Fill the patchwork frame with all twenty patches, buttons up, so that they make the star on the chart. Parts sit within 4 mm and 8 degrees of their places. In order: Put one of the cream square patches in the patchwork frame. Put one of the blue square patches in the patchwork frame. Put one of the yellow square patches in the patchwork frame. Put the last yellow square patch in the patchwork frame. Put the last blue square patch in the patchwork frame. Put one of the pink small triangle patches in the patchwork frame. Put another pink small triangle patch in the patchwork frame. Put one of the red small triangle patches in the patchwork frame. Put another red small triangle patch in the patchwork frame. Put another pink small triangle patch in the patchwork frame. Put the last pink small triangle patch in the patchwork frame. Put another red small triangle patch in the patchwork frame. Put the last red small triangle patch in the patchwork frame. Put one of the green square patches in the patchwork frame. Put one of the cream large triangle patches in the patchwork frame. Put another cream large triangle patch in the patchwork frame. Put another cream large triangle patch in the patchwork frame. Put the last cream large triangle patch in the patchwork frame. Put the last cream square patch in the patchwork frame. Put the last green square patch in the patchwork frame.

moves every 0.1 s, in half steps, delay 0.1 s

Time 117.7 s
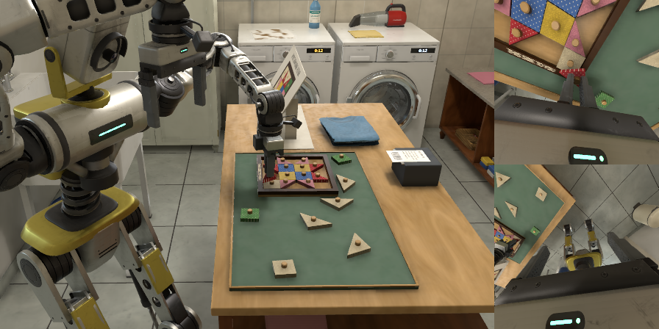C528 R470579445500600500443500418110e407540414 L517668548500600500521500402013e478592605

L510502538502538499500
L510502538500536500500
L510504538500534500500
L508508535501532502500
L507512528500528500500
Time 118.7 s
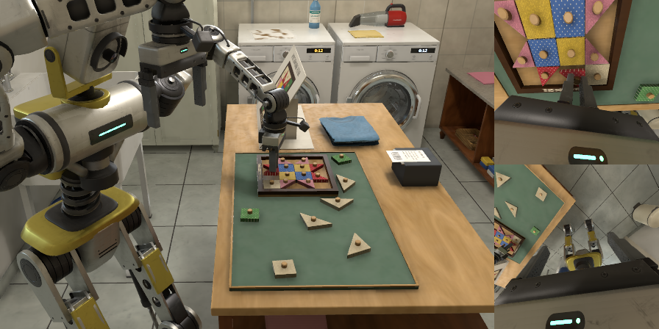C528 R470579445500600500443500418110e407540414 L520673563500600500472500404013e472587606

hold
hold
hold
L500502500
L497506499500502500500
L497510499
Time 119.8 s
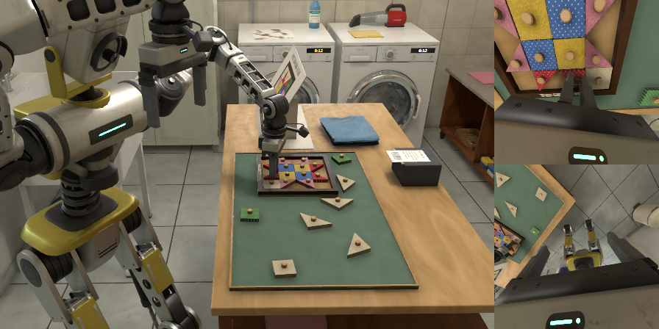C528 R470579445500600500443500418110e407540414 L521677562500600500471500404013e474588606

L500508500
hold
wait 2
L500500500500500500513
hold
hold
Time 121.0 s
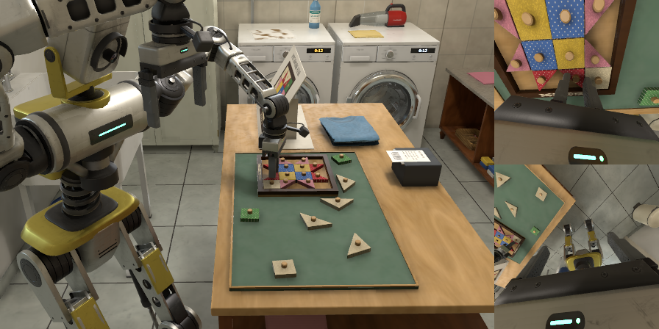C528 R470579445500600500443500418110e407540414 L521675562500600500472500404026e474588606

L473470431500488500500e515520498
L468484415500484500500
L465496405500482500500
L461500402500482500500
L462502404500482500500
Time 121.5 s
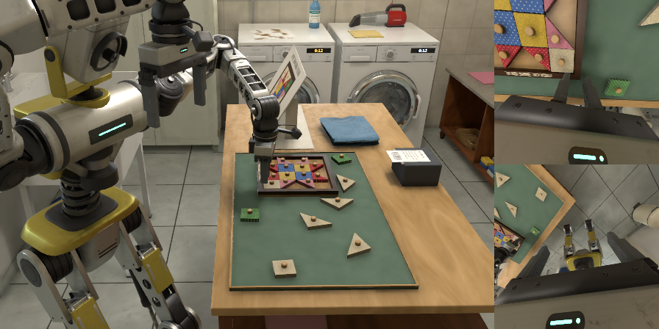C528 R470579445500600500443500418110e407540414 L512670541500600501485501401026e481594604

L463502406500482500500
L467506413498484501500
L472510426498488501500
L481516449500490500500
L487520473
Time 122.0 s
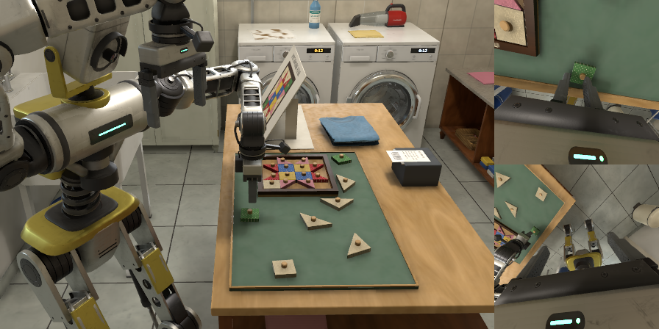C528 R470579445500600500443500418110e407540414 L503672519500600500498500400026e498609592

L494518490
L498510497
L502504499
hold
hold
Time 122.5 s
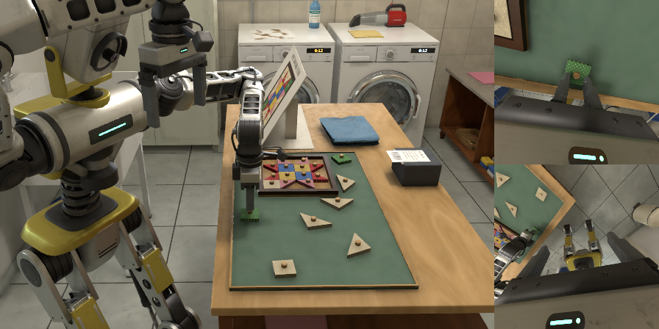C528 R470579445500600500443500418110e407540414 L502675517500600501500501400026e501613588

hold
L498518501
L498534501
L500528500
L500512500
hold
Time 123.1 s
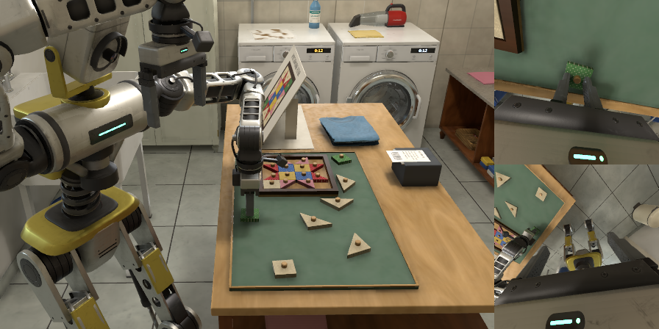C528 R470579445500600500443500418110e407540414 L502680517500600501500501400026e501615588

hold
L500500500500500500475
hold
hold
hold
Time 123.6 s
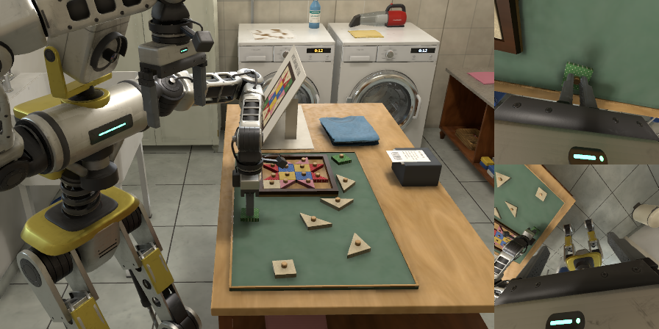C528 R470579445500600500443500418110e407540414 L502680517500600501500501400013e501615588

L500498500
L500482500
L505464502
L524448514500498500500
L547442531
L569458546
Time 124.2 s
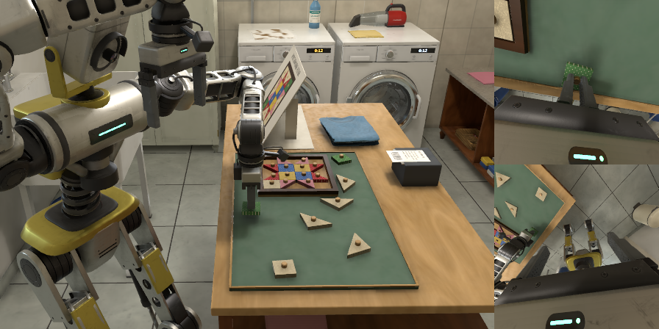C528 R470579444500600500443500418110e407540414 L504673518500600501500501400012e500612590

L585482558500498500500
L594496562500496500500
L595498564
L594500562
L594500562502498499500
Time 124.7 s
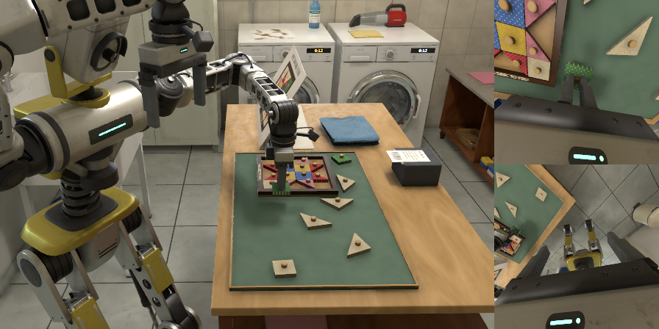C528 R470579445500600500443500418110e407540414 L526668532499600500502500400012e494604596

L594500562502496499500
L591502561
L580508554499498498500
L566514544
L542522527
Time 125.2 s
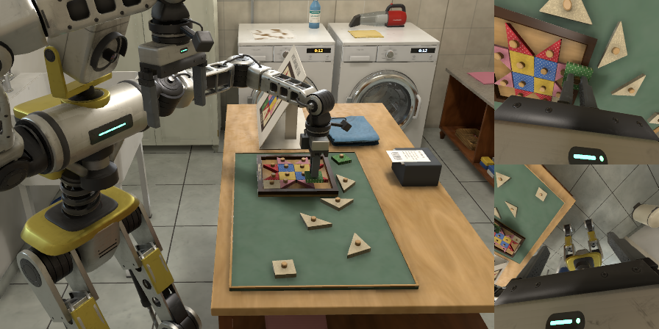C528 R470579445500600500443500418110e407540414 L551668548499600500505500400012e496606594

L521524513
L506520503502500499500
L502514499
L499508498
L500504500
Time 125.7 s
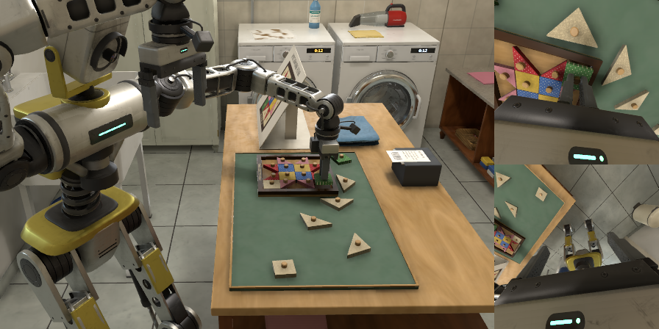C528 R470579445500600500443500418110e407540414 L557673552500600500505500400012e498609592

hold
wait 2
L499502498
L499506498
L500510500
L500510500
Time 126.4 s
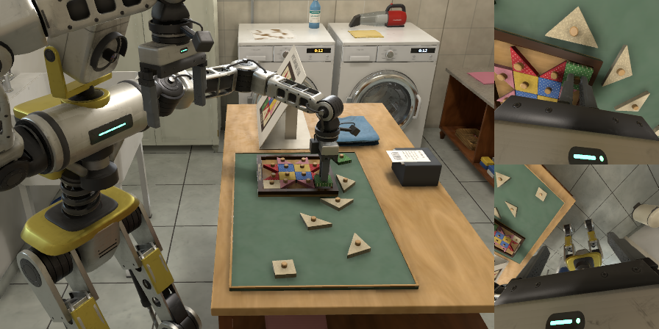C528 R470579445500600500443500418110e407540414 L557674552500600500505500400012e498609592

L498510501
L498512501
L499512503
L498512501
L500508500
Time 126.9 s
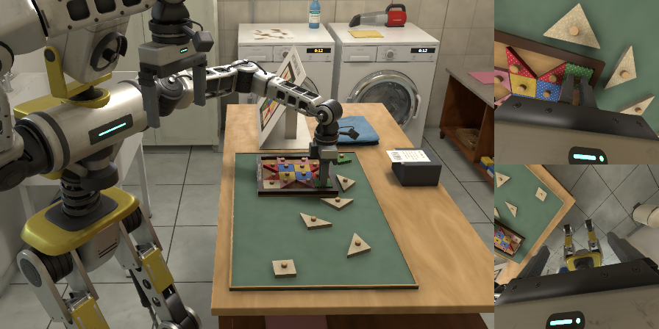C528 R470579445500600500443500418110e407540414 L556677552500600500505500400012e498609592

hold
hold
hold
L500500500500500500513
hold
hold
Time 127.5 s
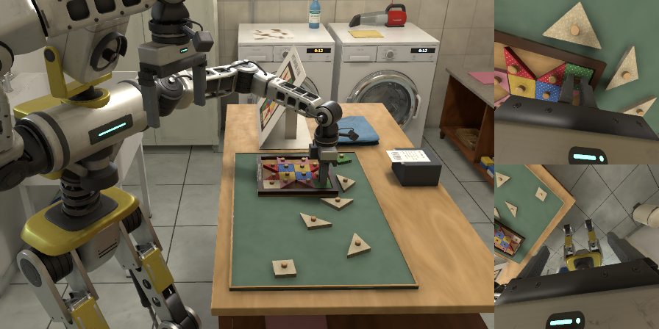C528 R470579445500600500443500418110e407540414 L556678552500600500505500400021e498610592

hold
L500494500
L502482499
L506470485500498500500
L514462464
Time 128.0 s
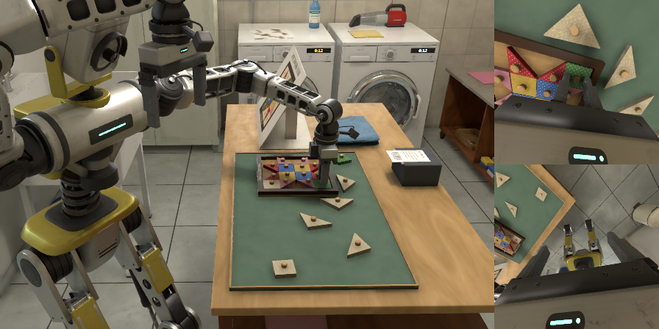C528 R470579445500600500443500418110e407540414 L556676552500600500505500400025e498609592

L522470442500496500500e532514466
L528484427500494500500
L527500425
L524510436500496500500
L517516456
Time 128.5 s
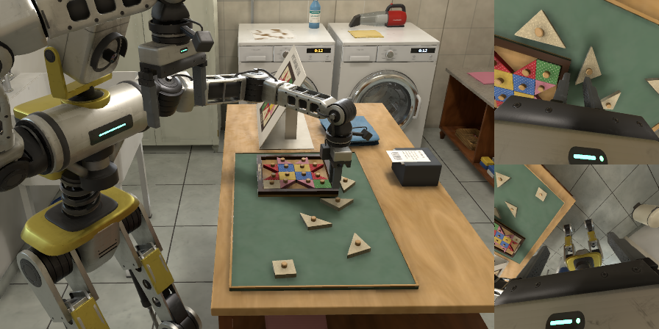C528 R470579445500600500443500418110e407540414 L562671535500600500508500400025e506614582

L509520479
L503518494
L501512497
hold
hold
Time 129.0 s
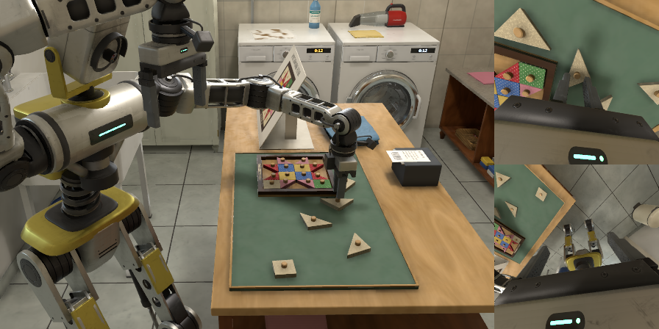C528 R470579445500600500443500418110e407540414 L564675531500600500510500400025e509617577

hold
L500518500
L499532498
L499528498
L500512500
L500504500
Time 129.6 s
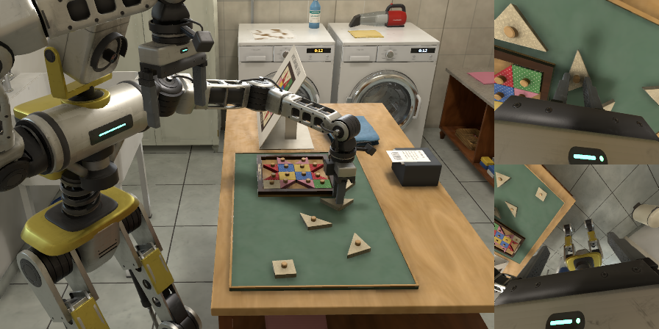C528 R470579445500600500443500418110e407540414 L564680530500600500510500400025e509618577

hold
hold
L500500500500500500475
hold
hold
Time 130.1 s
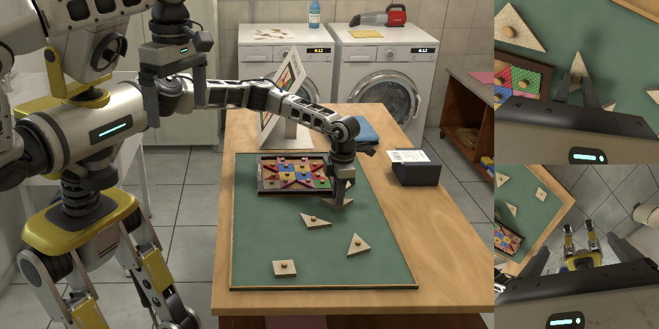C528 R470579445500600500443500418110e407540414 L564680531500600500510500400013e509618576

hold
L500496500
L500484500
L499470503
L492452518500498500500
L482442538
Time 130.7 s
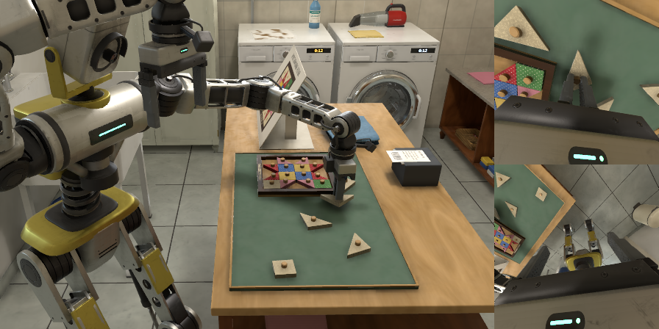C528 R470579445500600500443500418110e407540414 L564676531500600500510500400012e509617577

L473454563
L463476582
L458492592501498502500
L459498594
L459500594500498500500
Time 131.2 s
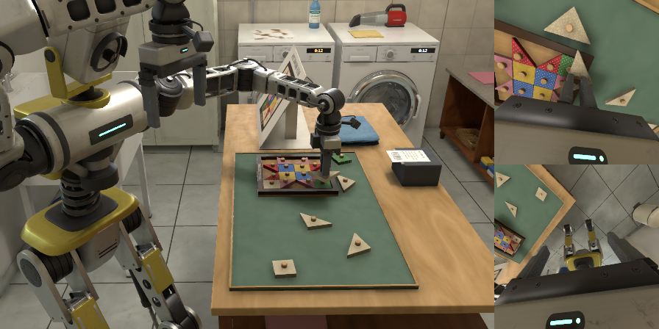C528 R470579445500600500443500418110e407540414 L555668551500600501511501401012e499608591

L459500594500498500500
L459500594
L459500594500498500500
L458500592
L460502589500498500500e445470521
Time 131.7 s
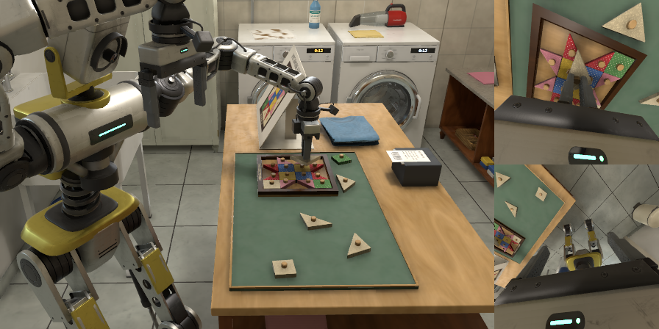C528 R470579445500600500443500418110e407540414 L545668576500600500513500401012e482595603

L467508576501498502500e458480514
L474514560
L482520538
L492522518
L498518505
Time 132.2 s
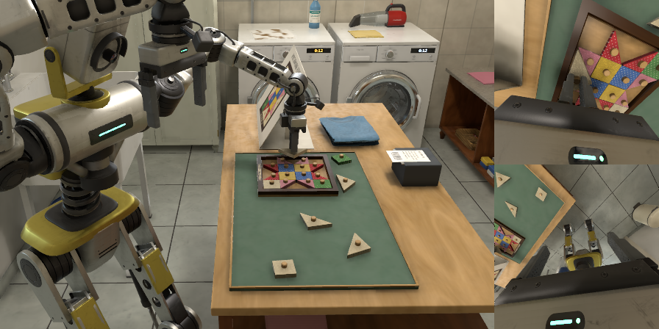C528 R470579445500600500443500418110e407540414 L538671592500600501514501401012e473589607

L500514500
hold
L500504500
hold
hold
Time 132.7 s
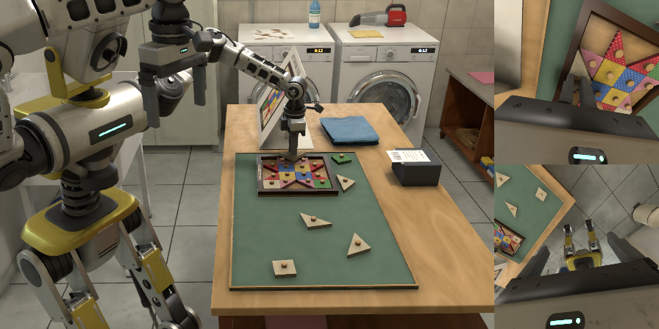C528 R470579445500600500443500418110e407540414 L537674592500600501514501401012e473589606

hold
L500502500
L502506499
L502508499
L500510500
L499512498
L499512498
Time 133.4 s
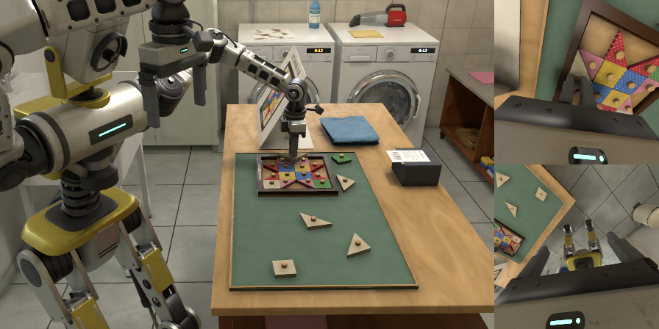C528 R470579445500600500443500418110e407540414 L538675592500600501514501401012e474590606

L499510498
L499510498
L500508500
L500504500
hold
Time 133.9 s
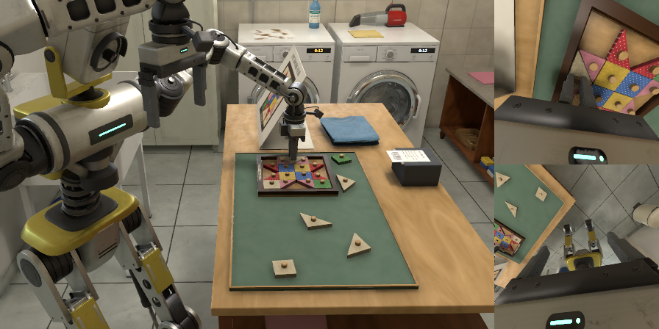C528 R470579445500600500443500418110e407540414 L538678592500600501514501401012e475590606

hold
L500500500500500500513
hold
hold
hold
L502492499
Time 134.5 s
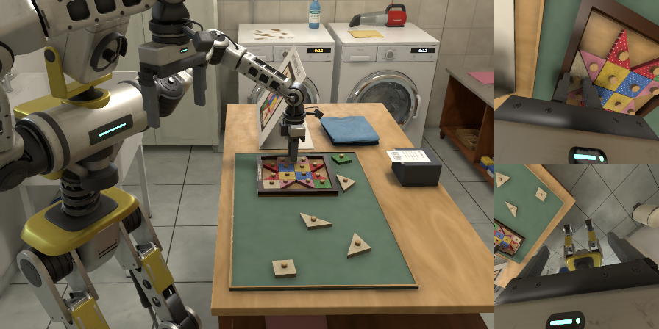C528 R470579445500600500443500418110e407540414 L537678592500600501514501401025e475590606

L503476496
L507464476500502500500
L515462446500508500500
L525474417500512500500
L529488401500514500500
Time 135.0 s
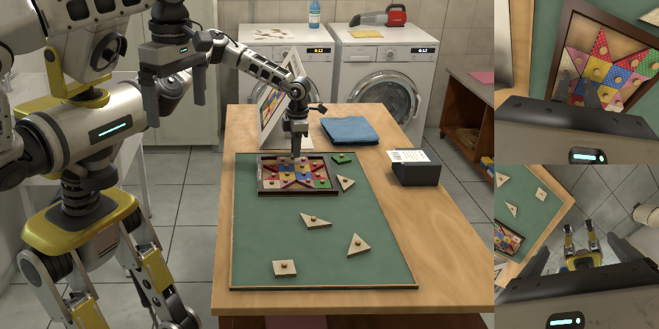C528 R470579445500600500443500418110e407540414 L540671584500600501510501400025e475590606

L531498396500514500500
L530500394500514500500
L530502394498516501500
L532502393498516501500
L533500395499516498500
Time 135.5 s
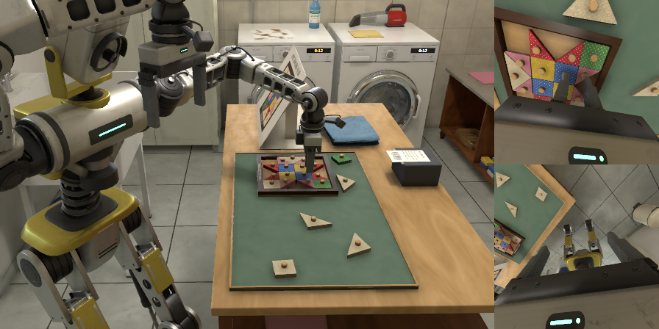C528 R470579445500600500443500418110e407540414 L547670556499600500496500400025e489601599

L530500394499514498500
L530500394500514500500e561542434
L532502393500516500500
L533500395500516500500
L530502394500514500500
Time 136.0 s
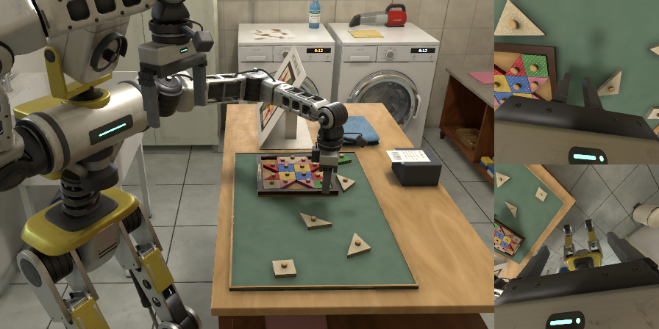C528 R470579445500600500443500418110e407540414 L555670527499600500482500402025e506613583

L530500394499514498500
L530500394499516498500
L531500396500516500500
L531502396500514500500
L528504402499514498500
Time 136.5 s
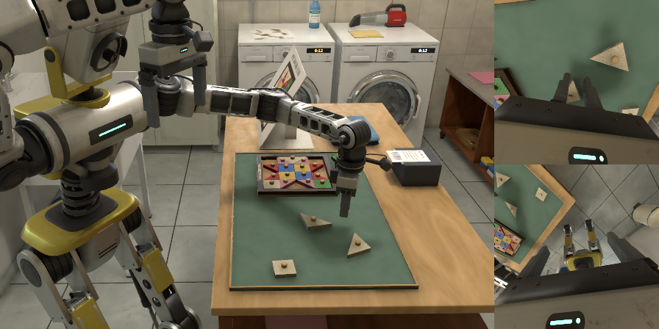C528 R470579445500600500443500418110e407540414 L563671499499600500469500405025e517619557

L526508415501512497500
L519516439499508498500
L511522466499506498500
L505520488
L503512496
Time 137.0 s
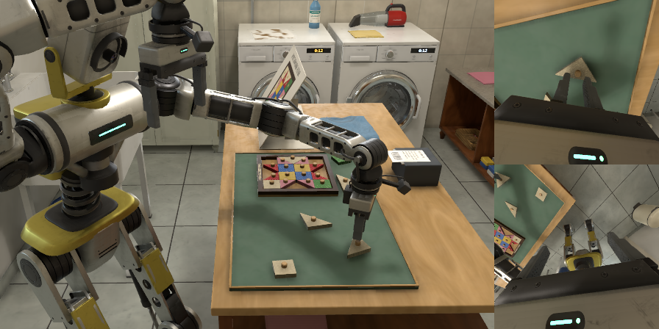C528 R470579445500600500443500418110e407540414 L568674482500600501461500408025e519619536

hold
L500502500
hold
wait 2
L500516500
L498530501
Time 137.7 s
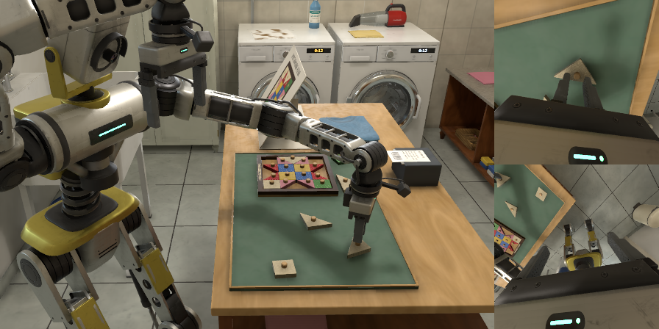C528 R470579445500600500443500418110e407540414 L568675482500600500461500408025e519620535

L497528499
L500514500
hold
hold
L500500500500500500475
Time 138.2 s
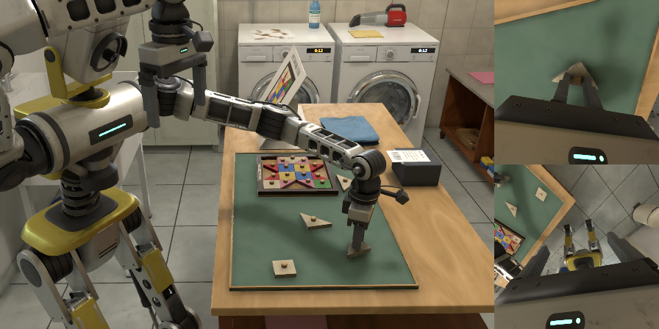C528 R470579445500600500443500418110e407540414 L568680482500600500461500408025e519622535

hold
L500500500
hold
L500496500
L500482500
L497464504500496500500
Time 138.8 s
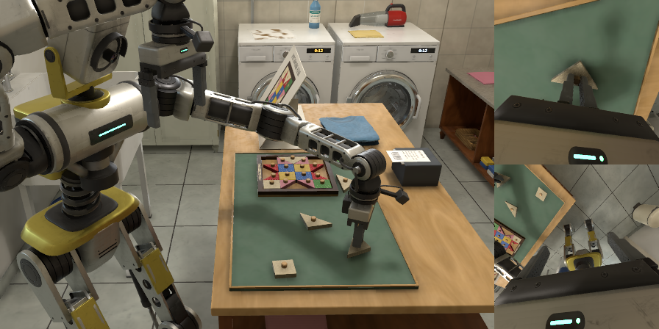C528 R470579445500600500443500418110e407540414 L568680482500600500461500408013e519622535

L492450518500486500500
L485448531500474500500
L481462540501466502500
L479478544501462502500
L478492547500462500500
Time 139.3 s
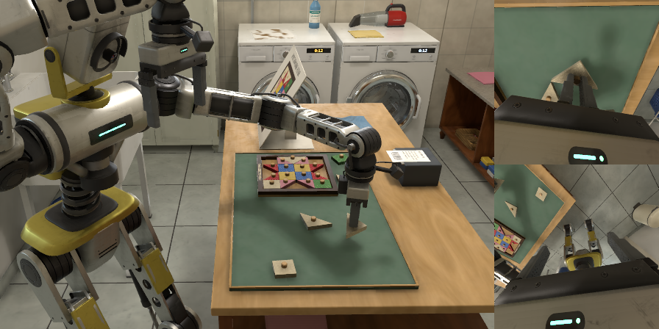C528 R470579445500600500443500418110e407540414 L565668489500600501480501402013e520619543

L478498547500462500500
L480500546498462501500
L480500546499462503500
L480500546501462502500
L478500547500462500500
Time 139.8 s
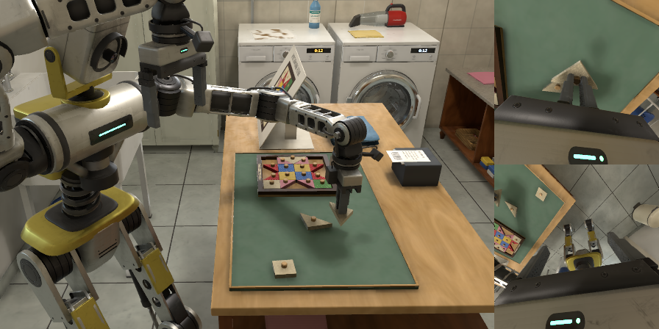C528 R470579445500600500443500418110e407540414 L559668501500600500516500401013e517619558

L478500547500462500500
L480500546500464500500
L479500544500464500500
L477500545501462502500
L478500547501462502500
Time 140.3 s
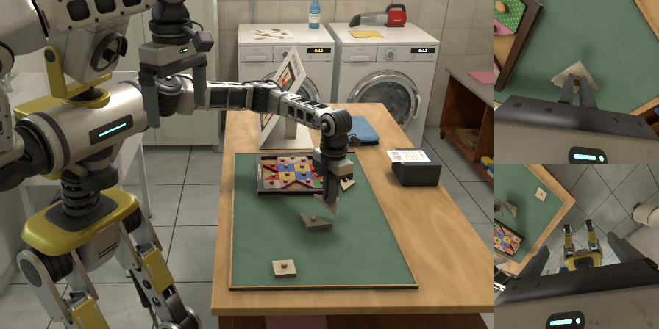C528 R470579445500600500443500418110e407540414 L554668513500600500548500413013e512618571

L480500546500462500500
L480500546500462500500
L480500546500462500500
L480500546500462500500
L477500545500462500500
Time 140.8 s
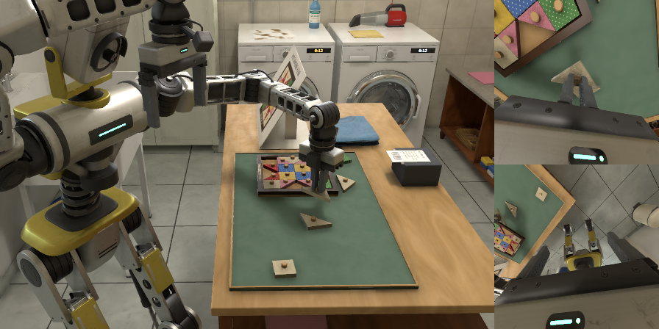C528 R470579445500600500443500418110e407540414 L548668526500600500576500435013e506614582

L478500547500464500500
L480500546501464502500
L480500546501462502500
L479500544500462500500
L478502547500462500500
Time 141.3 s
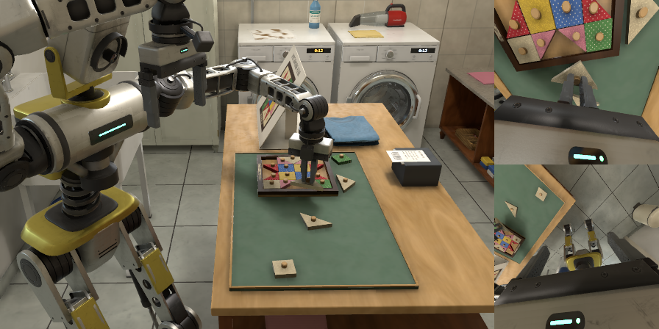C528 R470579445500600500443500418110e407540414 L543668538500600501594501465013e498608592

L480504546500464500500
L481508540500468500500
L485512534500472500500
L489518522500480500500
L493522513500490500500
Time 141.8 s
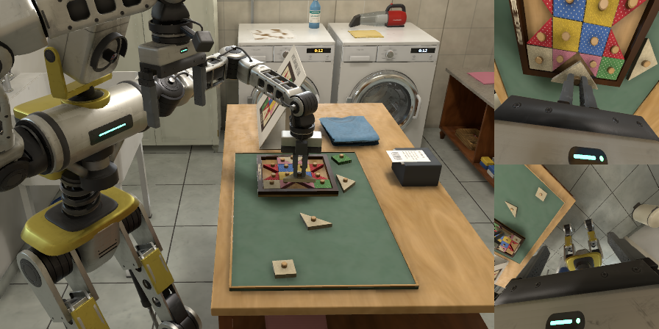C528 R470579445500600500443500418110e407540414 L538670549500600500600500494013e490601599

L498518505500496500500
L499512503
L500508500
hold
L500502500
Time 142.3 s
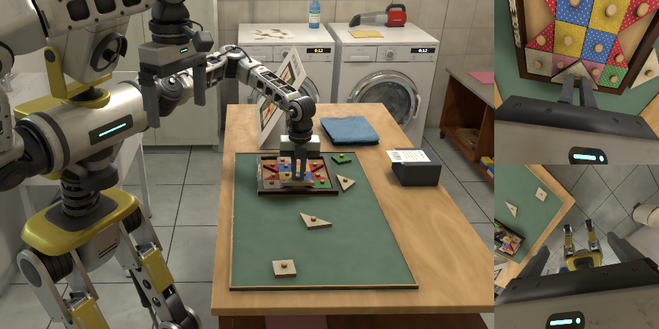C528 R470579445500600500443500418110e407540414 L537674550500600500600500497013e489600600

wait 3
L499502498
L501506497
L501510497
L500510500
L501510502
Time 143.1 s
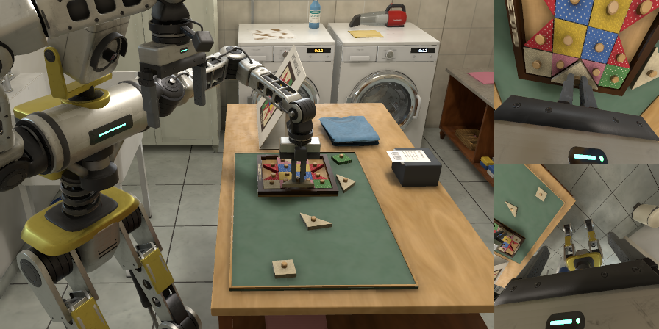C528 R470579445500600500443500418110e407540414 L537675549500600500600500497013e489601599

L501510502
L500510500
L500510500
L500508500
hold
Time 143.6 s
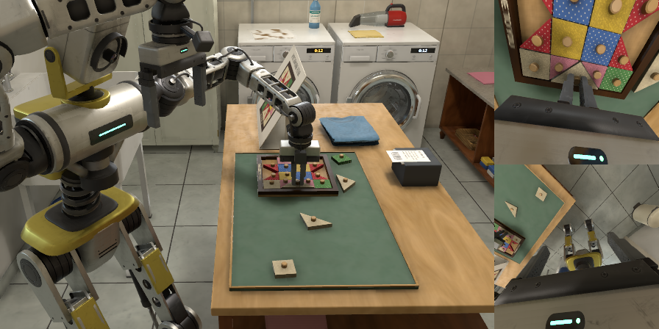C528 R470579445500600500443500418110e407540414 L538678550500600500600500497013e490601599

L498502501
hold
hold
hold
L500500500500500500513
